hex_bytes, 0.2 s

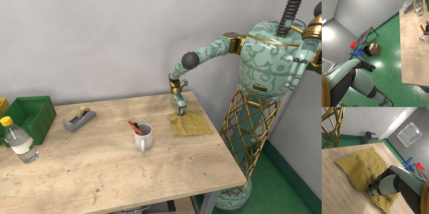R 115 660 787, 0 100 1, 32 1 -95, 0, tips 12 31 106, 18 41 105, 3 39 106. L 397 279 501, 0 100 0, 55 0 84, 81, tips 13 10 103, 18 -89 104, 3 -89 105. Camera 1495, 0 62 79, 100 -1 0

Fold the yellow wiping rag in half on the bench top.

80D86C705903840825FFF80383D7EE8017D17EB8057F47FA8117F28027FB7FA801000800800800800800800800800800
